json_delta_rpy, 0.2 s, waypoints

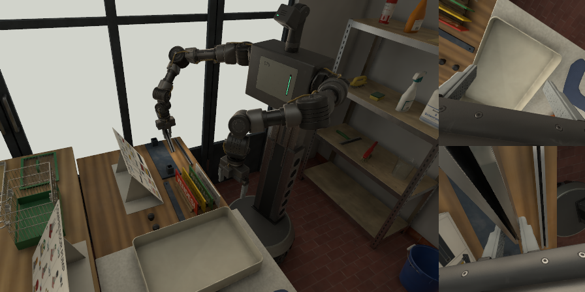R 399 -530 139, -8 6 -100, -96 25 9, 24. L 597 208 381, 0 0 -100, 0 100 0, 110. Base. Camera 1231 735 1165, -58 -56 -59, -73 68 7

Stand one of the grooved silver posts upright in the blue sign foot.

{"right": {"position": {"x": 13.7, "y": -48.9, "z": 41.8}, "rotation": {"roll": -17.7, "pitch": 4.0, "yaw": -0.7}, "grip": 0.00}, "left": {"position": {"x": -0.2, "y": 0.1, "z": 0.1}}, "base": {"forward": 0.1, "left": 0.0, "turn_left": 0.0}}
